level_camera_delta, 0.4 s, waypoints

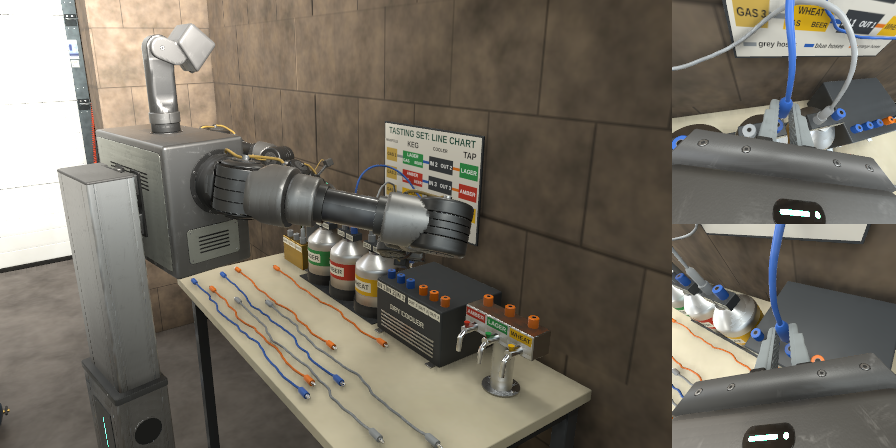R 191 534 1363, 31 53 79, 93 0 -37, 15. L 41 472 1663, 83 53 15, 18 -1 -98, 15. Base. Camera 785, -1 30 95, 100 2 0

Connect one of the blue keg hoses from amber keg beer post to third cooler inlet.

R499537501500500501485 L500538500500500500485 B500500501
